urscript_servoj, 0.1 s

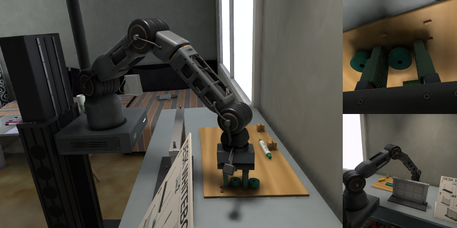R joints 31 54 81 0 45 -116, 520 -277 22, 0 0 -100, -100 9 0, 39. Torso joints 526. Base. Camera 444 -902 446, -13 94 -33, 99 11 -9
servoj([0.5405, 0.9477, 1.4155, -0.0068, 0.7769, -2.0207])
rq_move(149)
set_torso([0.526])
set_base([0.000, 0.000, 0.0000])

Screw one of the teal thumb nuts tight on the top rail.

servoj([0.5407, 0.9482, 1.4157, -0.0066, 0.7760, -2.0210])
rq_move(255)
set_base([0.000, 0.000, -0.0002])
